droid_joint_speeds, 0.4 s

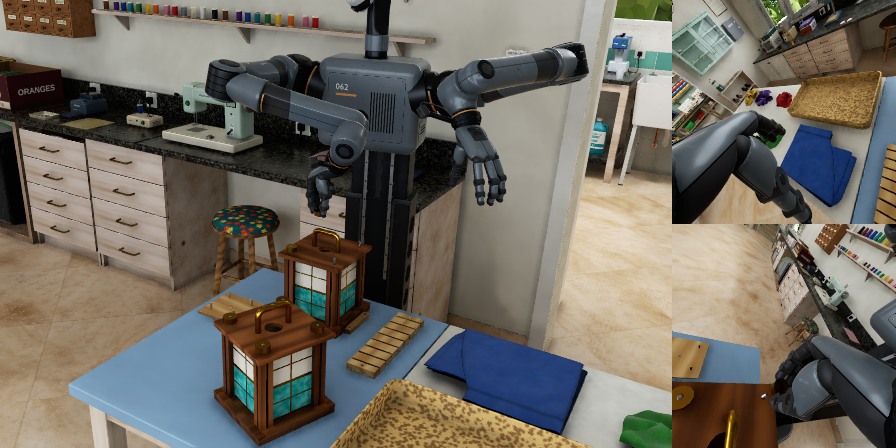R joints 89 37 -86 118 115 -101 -130, 361 -40 255, 3 1 -100, -67 -74 -3, 19, tips 16 27 124, 25 63 126, 6 62 124, -14 42 57. L joints 47 110 -37 127 -104 82 -96, 451 337 389, 0 -1 -100, -71 -70 1, 96, tips 17 13 122, 29 -106 123, 6 -107 125, -18 -107 121. Torso joints 776. Base. Camera 1789 485 824, -88 -29 -37, -33 94 3

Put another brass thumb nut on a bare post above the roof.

[0.14, -0.18, -0.33, 0.12, -0.39, 0.06, -0.62, 0.96, 0.000, 0.000, 0.000, 0.000, 0.000, 0.000, 0.000, 0.000, 0.000, 0.000, 0.000, 0.000, 0.00, 0.00, 0.00, 0.00, 0.00, -0.01, 0.00, 0.00, 0.000, 0.000, 0.000, 0.000, 0.000, 0.000, 0.000, 0.000, 0.000, 0.000, 0.000, 0.000, 0.000, 0.000, 0.000, 0.000]
